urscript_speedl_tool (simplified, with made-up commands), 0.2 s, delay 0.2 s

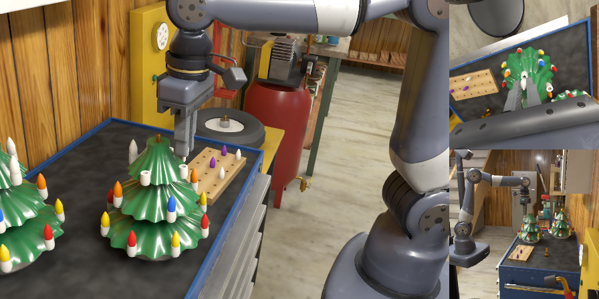R -36 323 623, 0 100 0, -33 0 -94, 12. Base. Camera 529, 4 46 89, 100 -9 0

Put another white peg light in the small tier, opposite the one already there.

speedl(in_tool([0.000, -0.004, 0.028, 0.00, 0.00, 0.00]), a=5)
rq_move(238)
set_base([0.000, 0.000, 0.00])
